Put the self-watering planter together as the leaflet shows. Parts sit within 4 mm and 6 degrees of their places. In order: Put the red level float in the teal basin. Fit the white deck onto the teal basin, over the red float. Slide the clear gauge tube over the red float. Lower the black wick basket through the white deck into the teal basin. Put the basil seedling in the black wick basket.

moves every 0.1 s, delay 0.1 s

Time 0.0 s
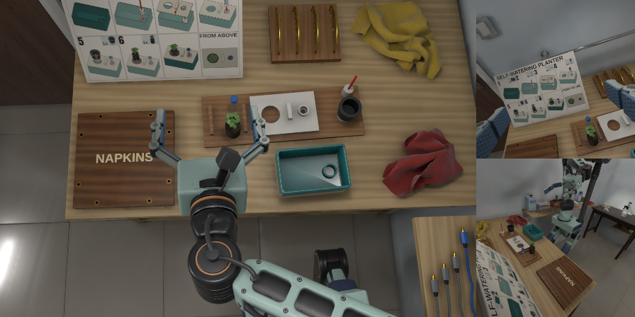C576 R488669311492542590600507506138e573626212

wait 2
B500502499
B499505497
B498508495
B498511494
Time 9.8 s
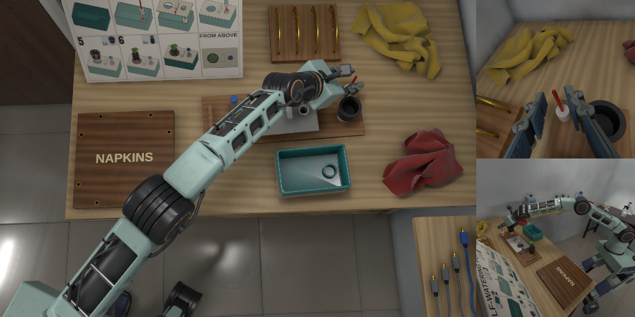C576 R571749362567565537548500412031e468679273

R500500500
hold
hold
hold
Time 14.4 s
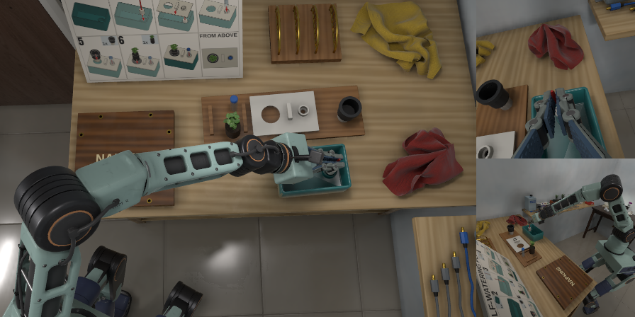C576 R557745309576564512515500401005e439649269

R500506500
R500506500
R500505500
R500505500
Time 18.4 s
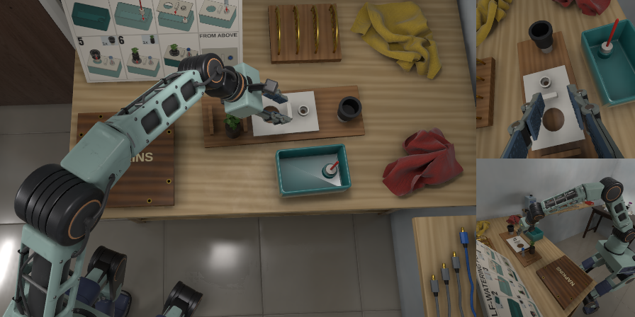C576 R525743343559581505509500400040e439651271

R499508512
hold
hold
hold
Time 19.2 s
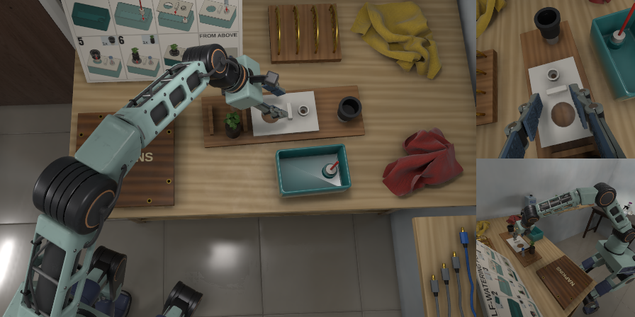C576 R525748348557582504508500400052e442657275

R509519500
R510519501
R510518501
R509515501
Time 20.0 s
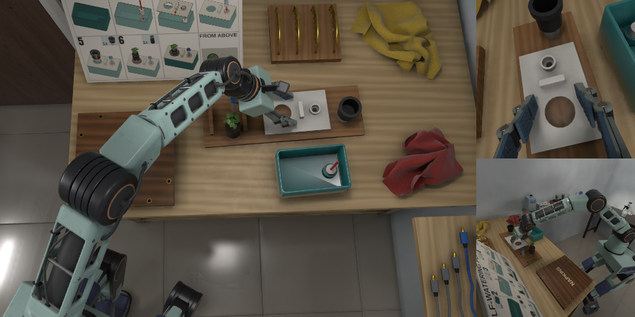C576 R532761348557582505509500400062e447666279

hold
hold
R506498501500500497500
R512496501501500495500
R514498501501500495500
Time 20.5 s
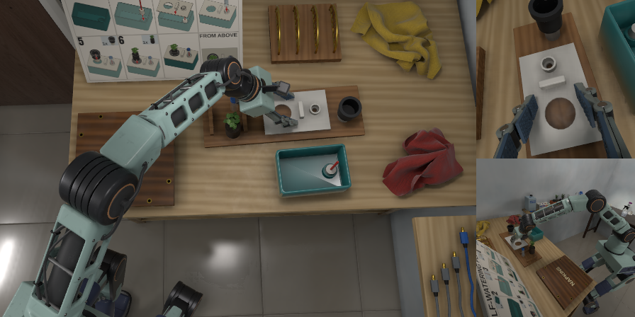C576 R533761348558581505509500400062e447666280

R513501501500500495500
R509503502
R506504501
R504502500501500499500
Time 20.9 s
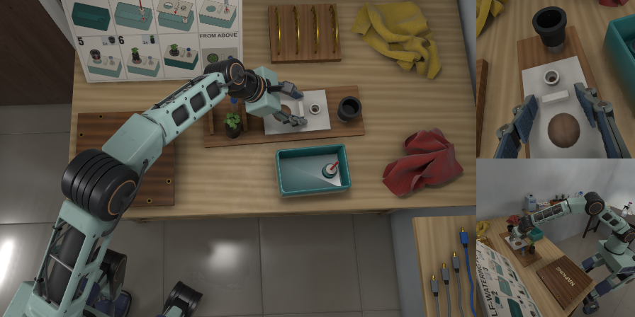C576 R539761349563577505508500400062e447669282

hold
hold
hold
R500500500500500500473
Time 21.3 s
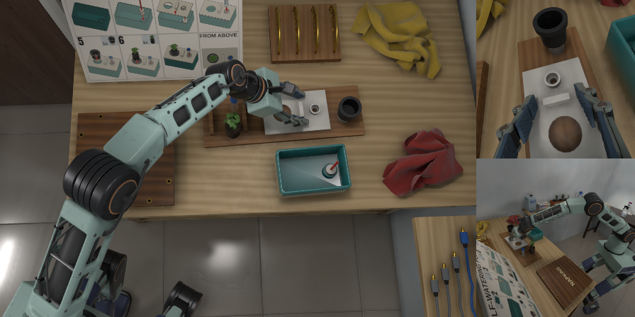C576 R540762349564577506508500400062e447670282

hold
hold
hold
hold
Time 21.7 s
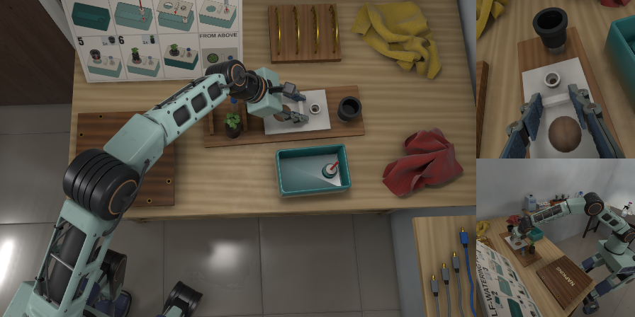C576 R540762349564577506508500400043e447670282

hold
R500498499
R498489497
R495478493e491483493
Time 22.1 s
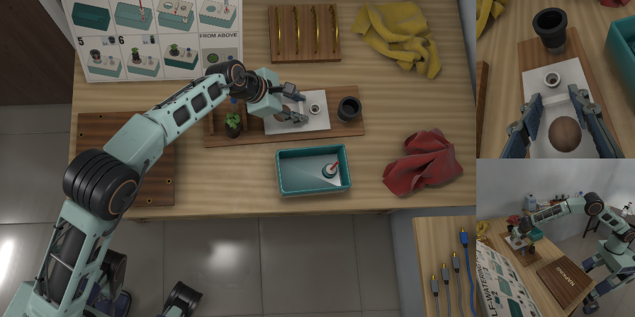C576 R539761349564577506508500400043e447669282

R492464484500499500500
R490456475
R489455464
R489459455
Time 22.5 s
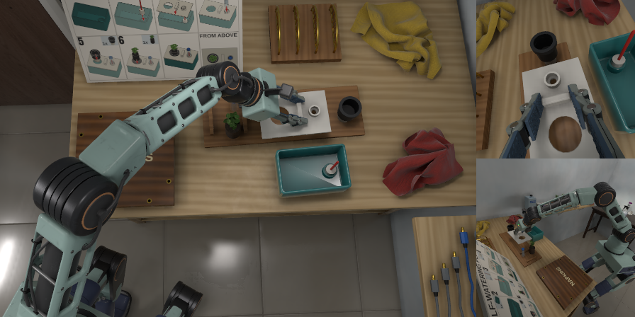C576 R536745341564576507510501400043e442657275

R491465449
R494473449
R500481452
R503488459
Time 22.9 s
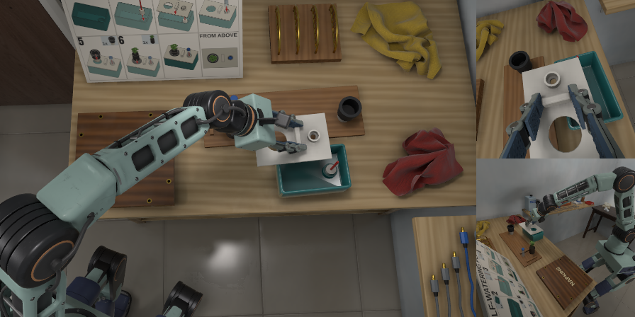C576 R533731319564576507510501401043e435639258

R506497470
R507503482
R505504491
hold
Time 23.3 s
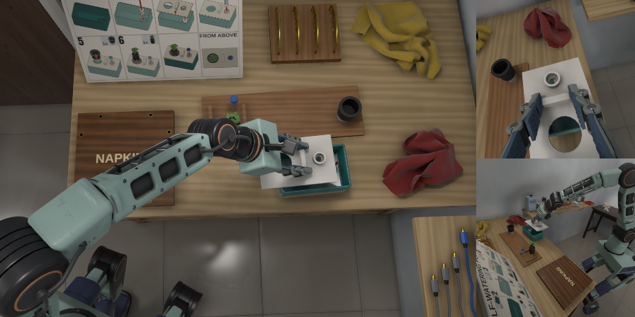C576 R535730308564577506510500400043e434634250

hold
hold
R508500501
R516500501
R522501502
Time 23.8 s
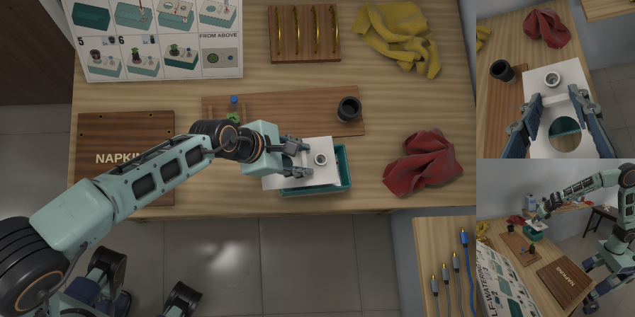C576 R536730308564576506509500400043e435635250

R522503502
R519505502
R514507502
R508509501
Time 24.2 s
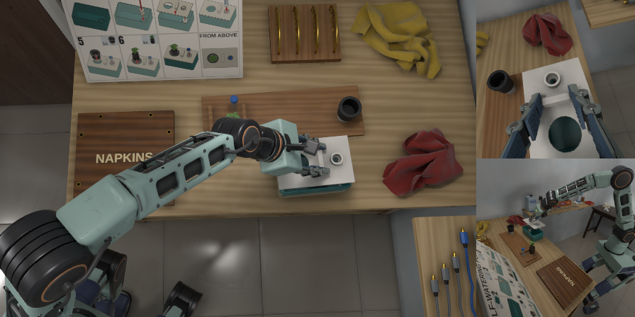C576 R546732308564577506509500400043e441638253

R502512500
R500516500
R499518500
R500518500
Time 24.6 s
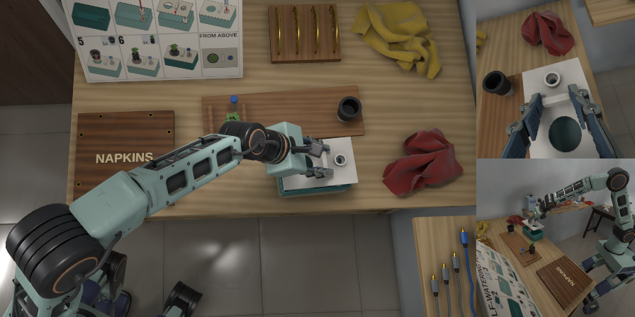C576 R548737309564577506509501400043e444641255

R500516500
R500513500
R499508500
hold
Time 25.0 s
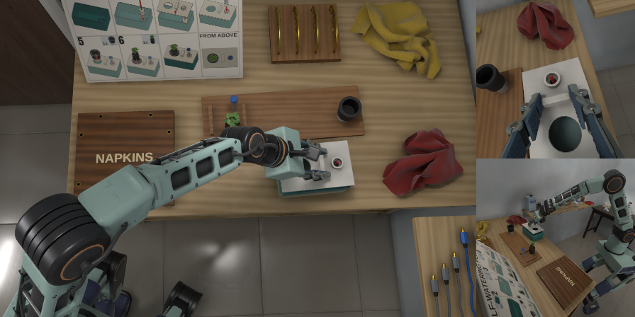C576 R548744309564576506509500400043e444643259

R500501500
hold
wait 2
R500502500
R500504500
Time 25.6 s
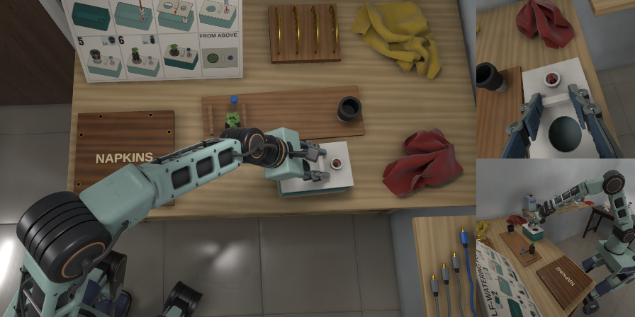C576 R548745309564577506509500400043e444644259

R500505500
R500503500
R500503500
R499503500
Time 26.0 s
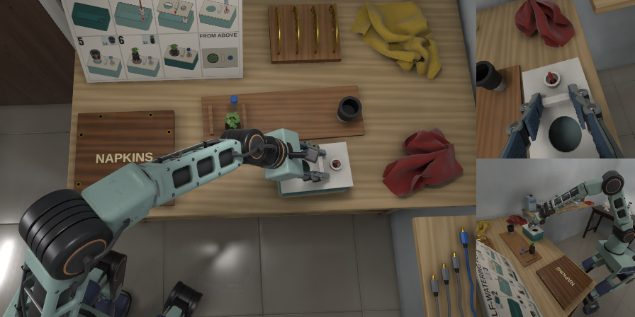C576 R548747309564576506509500400043e445644260

R499503500
R500502500
hold
hold
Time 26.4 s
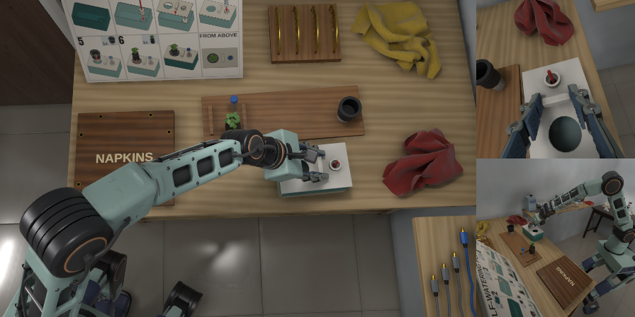C576 R548748309564576506509500400043e445645261

hold
hold
R500501500
hold
R499502500
hold
R500500500
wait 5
R500500500500500500519
hold
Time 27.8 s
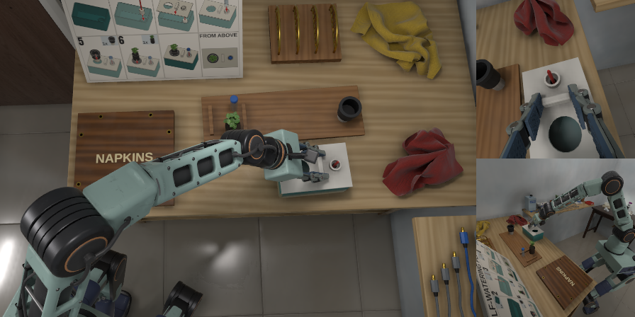C576 R548749309564576506509500400043e445645261

hold
hold
hold
hold
R498498500
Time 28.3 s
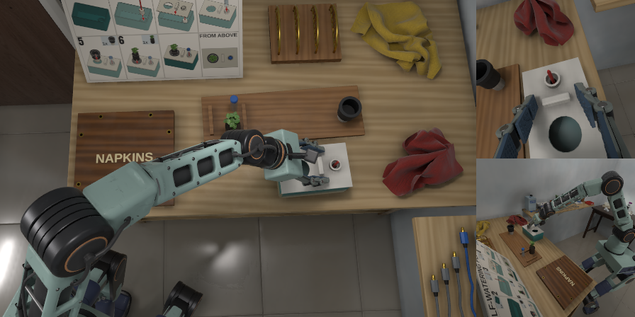C576 R548749309564576506509500400062e445645261

R491488501500501500500
R481479505500502500500
R468477516500504499500
R458482527499505498500
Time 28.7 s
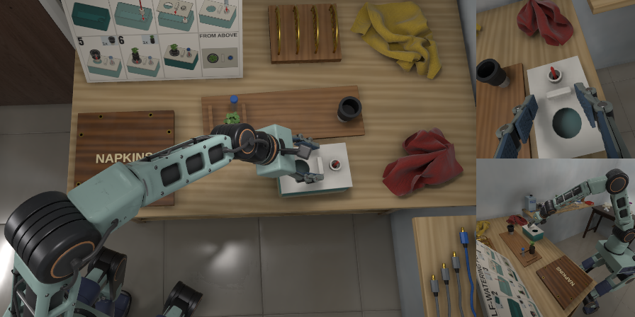C576 R542742310564576505507501400062e441642259

R453486535499506498500
R453488537500507498500
R451490538500507498500
R451492539500506498500
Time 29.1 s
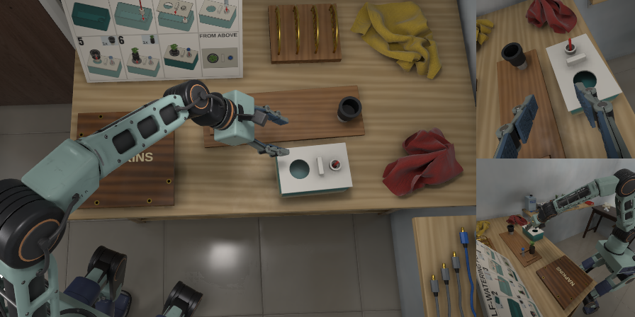C576 R521736325567574499498500400062e429641264

R451492539500506498500
R453494538500507498500
R453497539500506498500
R457503536499506499500
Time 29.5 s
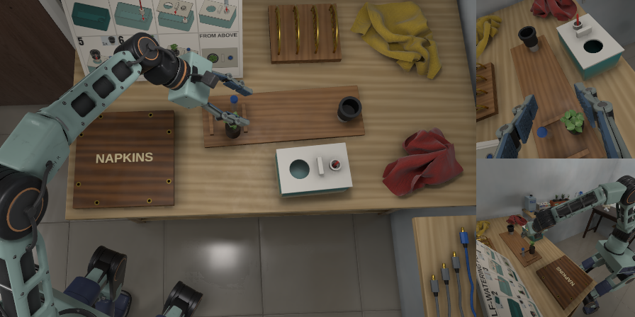C576 R500733342569572492488500401062e420647272

R465513531499505499500
R476522523500504498500
R489524514
R498521507
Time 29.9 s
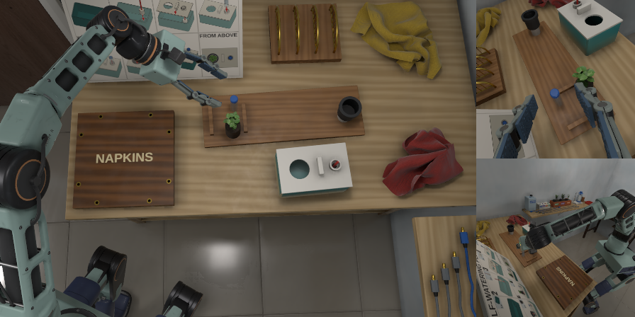C576 R486740354569571486481500402062e415659283

R502512502
hold
hold
hold
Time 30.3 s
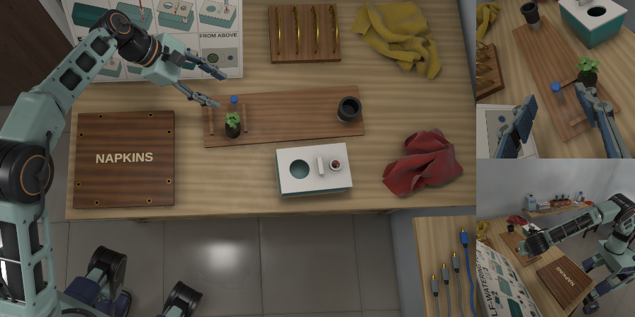C576 R487744355569571487481500402062e415662286

R501501500500501500481
R504508499
R508516499500500500500
R512522498
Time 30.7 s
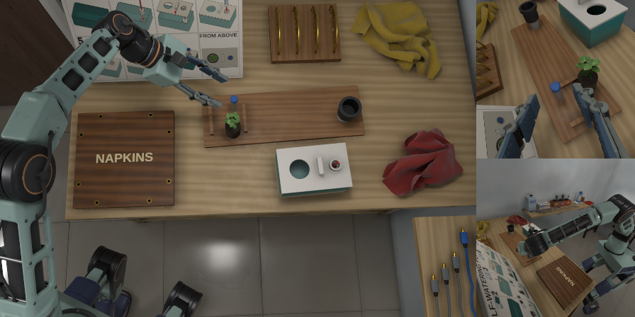C576 R488746355569571486480500402050e415663286

R514523497
R514521497
R512517498
R509513498
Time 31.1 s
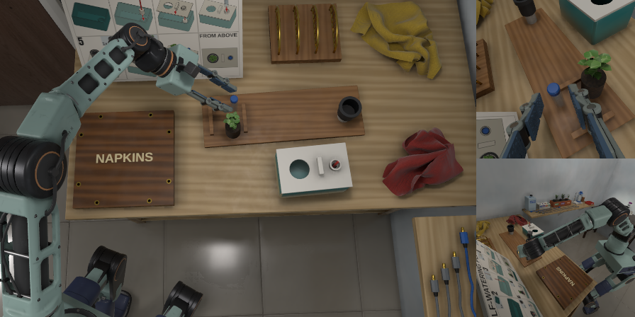C576 R493756354569571486481500402043e418667288

R507509498
R504504499
hold
hold
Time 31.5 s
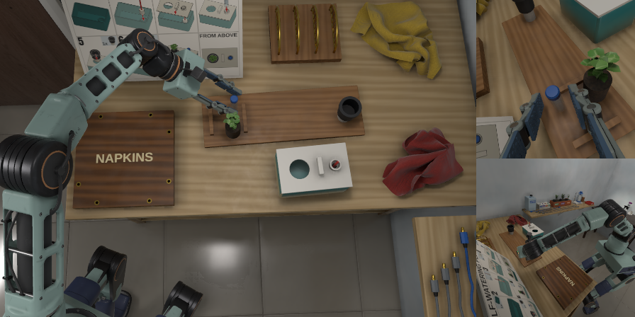C576 R496759353569571486481500402043e419669289

R500500500500500500470
hold
hold
hold
hold
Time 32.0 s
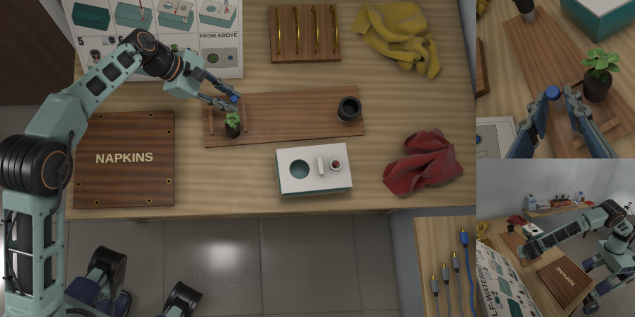C576 R496759353569571486481500402019e420669289

hold
R500498501500500500494
R502490505
R507481509500499500500
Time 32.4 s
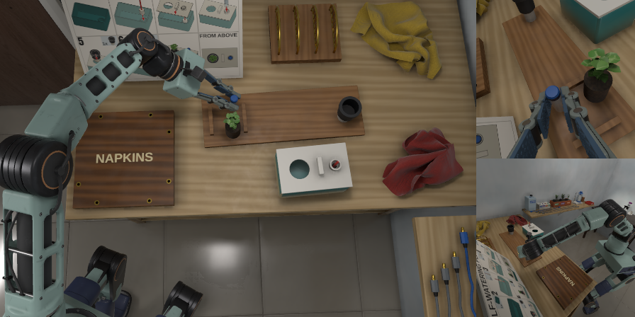C576 R496758353569571486481500402018e420669289

R522473506500496500500
R537469499500494500500e515486490
R544469482500493501500e514474481
R544472467500492500500e513463473
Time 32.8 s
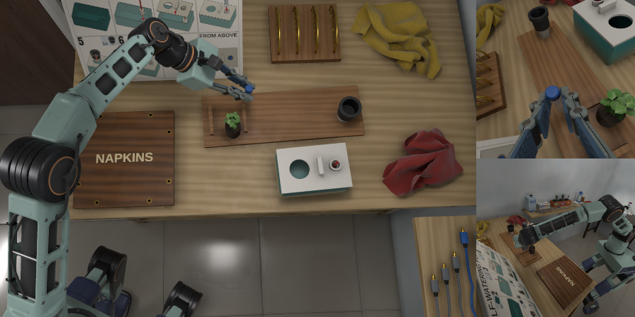C576 R508747354570571490487500401018e424666287

R542474458501491500500
R539478455500492500500
R539479453499493500500
R539479454500493500500
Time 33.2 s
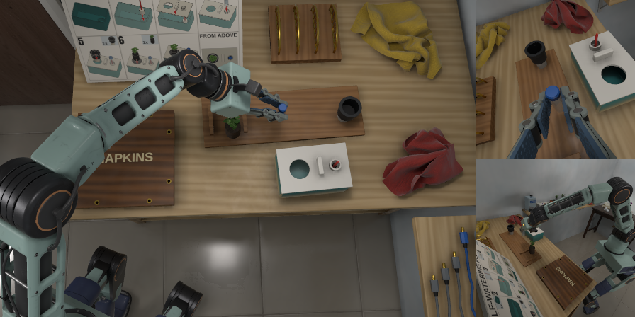C576 R526736336571571500500500400018e430650273

R538480455500493500500
R536482457500493500500
R532486463499494500500
R528490469499495500500
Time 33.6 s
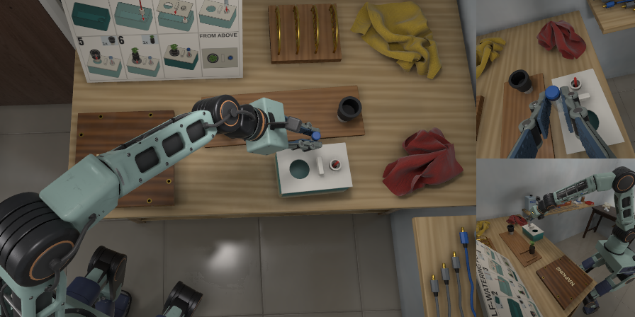C576 R542727317570571508511500401018e435639259

R523499479500497500500
R517506489500498500500
R509506496
hold
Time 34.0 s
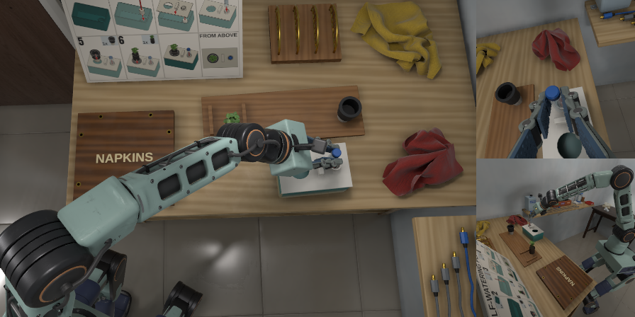C576 R551727309570571510515500401018e441638252

hold
R500500500
R502500500
R507501501
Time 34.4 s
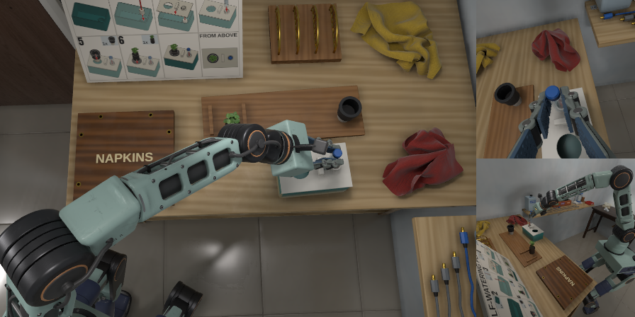C576 R552727309570571510515500401018e441638253

R512503502
R512508503501499500500
R509510502
R504512500
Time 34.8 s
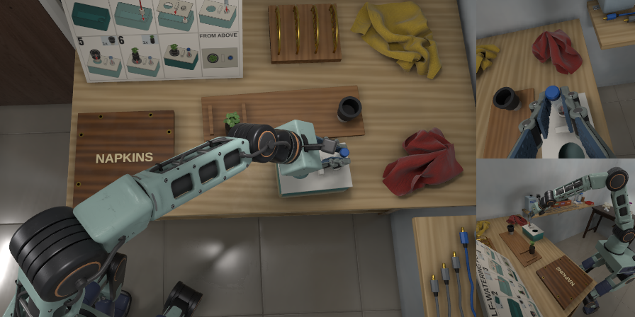C576 R556730310570571511516500401018e445640254

R501512501
R499513501
R500514500
R500511499
